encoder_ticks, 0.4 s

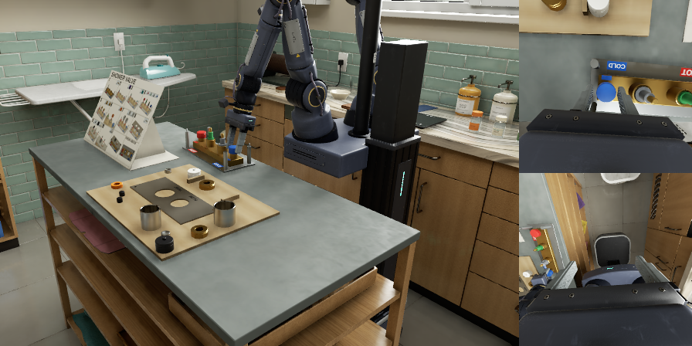R joints -50 31 0 74 -13 90 51, 371 70 346, 0 0 -100, 0 -100 0, 110. L joints 81 0 33 145 -76 23 108, 185 414 69, 2 27 -96, 100 -7 0, 45. Torso joints 561. Base. Camera -947 1272 563, 70 -60 -38, -65 -76 1
1483,2406,2046,2889,1903,3074,2631,110,2967,2048,2426,3703,1180,2310,3272,45,561,0,0,2048

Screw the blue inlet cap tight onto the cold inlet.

1483,2406,2046,2889,1903,3074,2631,110,2997,2054,2379,3609,1680,2345,2720,45,561,0,0,2048
